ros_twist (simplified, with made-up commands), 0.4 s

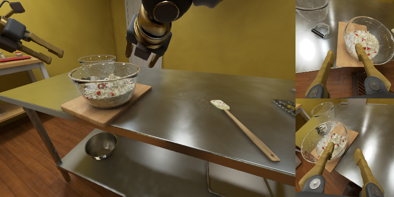R 497 235 221, 62 57 -53, 40 -82 -41, 58. L 415 546 215, 76 -11 -65, 17 -92 35, 58. Camera 172 42 284, 78 41 -47, 46 -89 -1

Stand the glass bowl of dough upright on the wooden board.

right_twist: {linear: {x: 0.000, y: 0.000, z: 0.000}, angular: {x: 0.00, y: 0.00, z: 0.00}}
right_gripper: {position: 0.058}
left_twist: {linear: {x: 0.004, y: -0.002, z: 0.012}, angular: {x: 0.00, y: 0.00, z: 0.00}}
left_gripper: {position: 0.058}
